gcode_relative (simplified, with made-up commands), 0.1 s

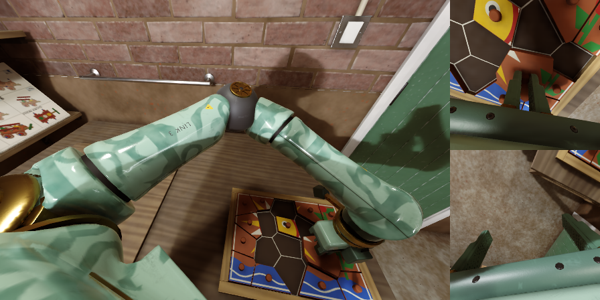R 402 -364 999, 1 1 -100, 42 91 1, 110. L 411 -79 854, 0 0 -100, 66 -75 0, 12. Base. Head 37 42. Camera 173 50 1286, 59 45 -67, 60 -80 0

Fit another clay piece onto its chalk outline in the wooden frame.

T2 G91 G1 X-0.6 Y-0.6 Z-2.6 A0.0 B0.0 C0.0 S0.4
